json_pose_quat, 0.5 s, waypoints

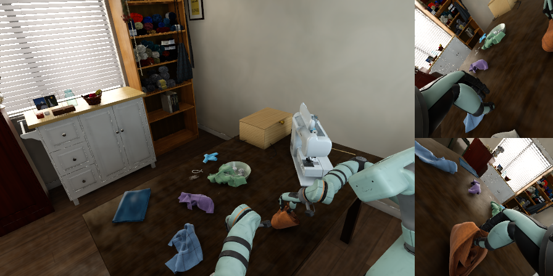R 534 1 105, 15 4 -99, 96 24 15, 6, tips 12 28 105, 19 45 106, 4 48 105. L 531 271 152, 0 0 -100, -98 18 0, 19, tips 12 -23 104, 18 -55 106, 3 -55 105. Base. Camera 84 600 845, 77 -44 -47, -54 -84 -8
{"right": {"position": [0.534, 0.001, 0.105], "rotation": [0.046, 0.613, 0.786, 0.060], "gripper": 0.006, "thumb": [0.012, 0.028, 0.105], "index": [0.019, 0.045, 0.106], "middle": [0.004, 0.048, 0.105]}, "left": {"position": [0.531, 0.271, 0.152], "rotation": [0.001, 0.642, -0.767, 0.002], "gripper": 0.019, "thumb": [0.012, -0.023, 0.104], "index": [0.018, -0.055, 0.106], "middle": [0.003, -0.055, 0.105]}, "base": [0.000, 0.000, 0.000]}

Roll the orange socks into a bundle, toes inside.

{"right": {"position": [0.535, -0.035, 0.125], "rotation": [0.044, 0.613, 0.787, 0.058], "gripper": 0.000, "thumb": [0.014, 0.049, 0.097], "index": [0.016, 0.031, 0.101], "middle": [0.004, 0.043, 0.103]}, "left": {"position": [0.530, 0.271, 0.152], "middle": [0.004, -0.055, 0.105]}}
